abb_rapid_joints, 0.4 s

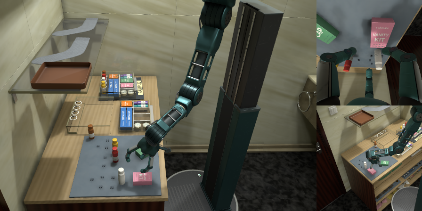R joints -40 18 67 -26 -110 -7, 438 177 100, 42 -9 -90, 59 79 19, 73, tips 0 -45 152, 39 22 152, -39 22 152. Torso joints 839. Base. Camera 592 1033 1014, -22 -79 -57, -97 24 4
MoveAbsJ [-40.0,17.9,67.2,-25.6,-110.3,-6.6], vmax, fine, tool0;
g_MoveTo 72.7;
Set_thumb [0.0,-44.8,152.3];
Set_index [38.5,22.3,152.3];
Set_middle [-38.6,22.3,152.2];
Set_torso [839.0];
Set_base [0.0,0.0,0.0];

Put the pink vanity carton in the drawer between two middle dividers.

MoveAbsJ [-42.6,22.7,56.9,-23.1,-105.1,0.3], vmax, fine, tool0;
g_MoveTo 73.2;
Set_thumb [0.0,-45.3,152.3];
Set_index [38.5,22.2,152.4];
Set_middle [-38.5,22.1,152.1];
